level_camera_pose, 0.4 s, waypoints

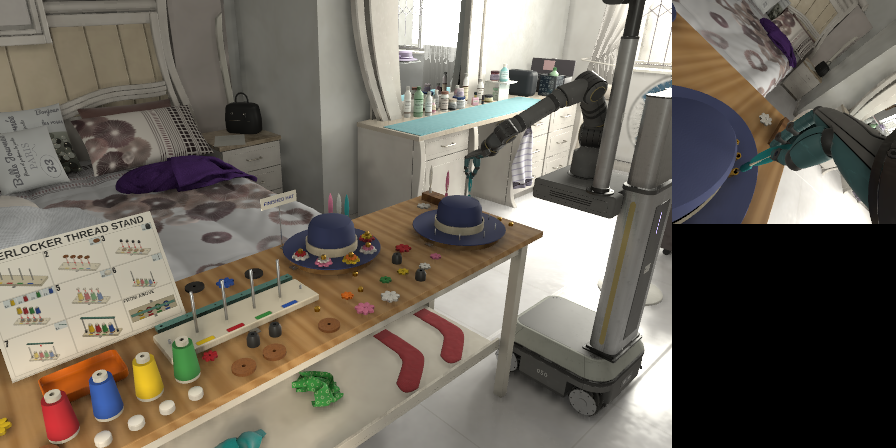R 479 596 1768, -5 100 4, -59 -6 80, 0, tips 13 33 104, 20 43 105, 5 44 105. Base. Camera 784, -1 40 92, 100 2 0
R620649692495600504441494580000t500500500i500500500m500500500 B500500500

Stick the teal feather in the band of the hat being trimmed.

R620653692495600504441494580001t501512495i498494498m500494497
